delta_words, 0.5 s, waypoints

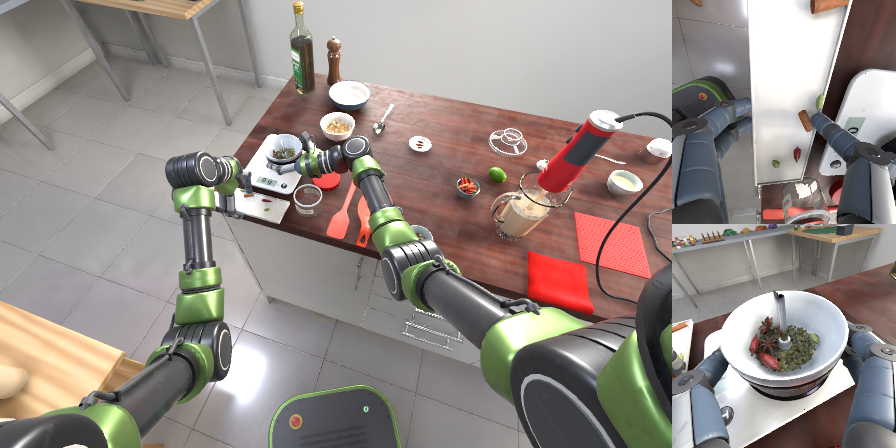R -147 637 667, -71 35 61, 65 0 76, 99, tips 0 -57 145, 12 59 147, -12 58 146. L -256 669 523, 4 99 12, 30 -13 94, 61, tips 0 38 145, 12 -40 146, -12 -40 146. Base. Head -9 56. Camera 696, 0 83 55, 100 0 0

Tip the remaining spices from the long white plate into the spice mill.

R up 1 close 15t500528500i500477501m500474501 L up 12 tipaway 2 tipright 1 close 15t500481496i500516498m500515498 B500500500
